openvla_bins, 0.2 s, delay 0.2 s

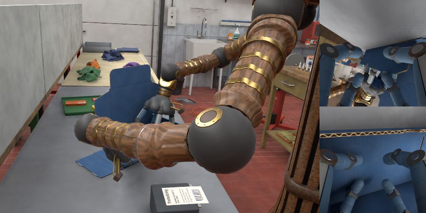R -35 127 1245, -28 96 4, -95 -28 -11, 63, tips 0 -40 178, 41 0 179, 0 42 179, -41 0 179. L -64 152 1015, 43 33 84, -61 79 1, 64, tips 0 42 179, 42 0 179, 0 -42 179, -42 0 179. Base. Camera 558, 6 -94 -33

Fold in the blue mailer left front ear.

128 128 128 128 128 128 96 128 128 128 128 128 128 128 128 128 128 128 128 117 123 138 128 128 128 84 128 128 128 128 128 128 128 128 128 128 128 128 128 128 128
